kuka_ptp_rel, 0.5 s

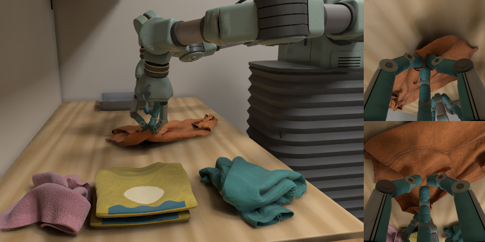R joints 76 5 -67 70 116 -126 -40, 564 23 79, 0 8 -100, -82 56 4, 10, tips 0 -13 147, 11 6 146, -11 6 146. L joints 90 35 -97 86 -107 80 33, 579 146 59, 9 -26 -96, 99 11 6, 2, tips 0 10 144, 8 -3 143, -8 -3 143. Torso joints 262. Base. Camera 643 1003 289, -16 -96 -24, -99 17 0

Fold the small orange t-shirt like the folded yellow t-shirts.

R: PTP_REL {A1 -2.13, A2 -2.26, A3 -0.64, A4 -2.72, A5 -3.82, A6 1.54, A7 -1.76}
R: GRIP(29.8)
R: SET_thumb({thumb_x 0.0, thumb_y -6.7, thumb_z -0.2})
R: SET_index({index_x 5.9, index_y 4.2, index_z -0.3})
R: SET_middle({middle_x -5.9, middle_y 4.2, middle_z -0.1})
L: GRIP(0.0)
